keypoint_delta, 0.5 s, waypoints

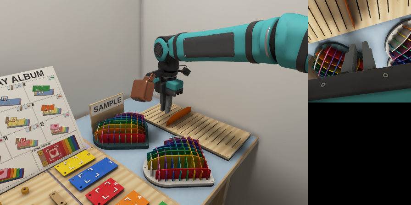R 54 390 755, 0 100 0, 72 0 -70, 12. Base. Camera 482, 1 44 90, 100 -3 0

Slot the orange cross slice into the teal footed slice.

R505515518501499501502499503 B500500500
